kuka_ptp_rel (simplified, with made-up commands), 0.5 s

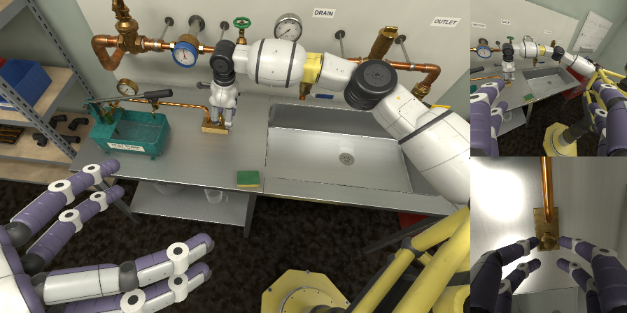R joints 101 8 -106 46 104 -85 86, 947 -152 93, 7 -3 -100, 65 -76 7, 45, tips 30 -35 235, 29 36 235, -29 32 234, -29 -33 234. L joints 75 56 -18 104 -47 90 -93, 521 324 590, 7 -91 -41, -95 -18 24, 202, tips 29 117 235, 29 -117 234, -29 -117 234, -29 117 234. Torso joints 589. Camera 339 297 965, 40 -34 -85, -64 -77 1

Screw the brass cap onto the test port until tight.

R: PTP_REL {A1 -1.25, A2 -0.08, A3 2.46, A4 -2.63, A5 -2.80, A6 0.78, A7 -49.85}
R: GRIP(30.5)
R: SET_thumb({thumb_x -0.1, thumb_y 8.9, thumb_z 0.0})
R: SET_index({index_x 0.0, index_y -9.5, index_z -0.7})
R: SET_middle({middle_x 0.0, middle_y -7.9, middle_z 0.4})
R: SET_ring({ring_x 0.0, ring_y 7.6, ring_z -0.1})
L: PTP_REL {A1 0.09, A2 -0.03, A3 -0.02, A4 -0.03, A5 0.00, A6 0.03, A7 0.05}
